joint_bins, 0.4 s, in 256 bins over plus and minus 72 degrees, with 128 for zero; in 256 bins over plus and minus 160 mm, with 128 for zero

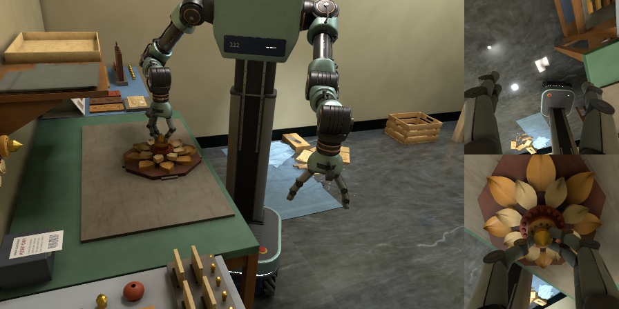R joints -27 39 133 34 -99 132, 277 -319 114, 0 -1 -100, -28 -96 1, 19, tips 0 -18 145, 12 19 147, -12 17 146. L joints 51 0 47 0 -98 90, 655 237 161, 0 0 -100, 0 -100 0, 126, tips 0 75 145, 12 -74 147, -12 -74 147. Torso joints 772. Base. Camera 1506 77 720, -88 -9 -47, -13 99 5

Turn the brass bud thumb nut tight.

128 129 128 129 128 182 9 128 128 128 128 128 128 128 128 128 128 128 129 128 128 128 255 128 128 128 128 128 128 128 128 128 128 128 128 128
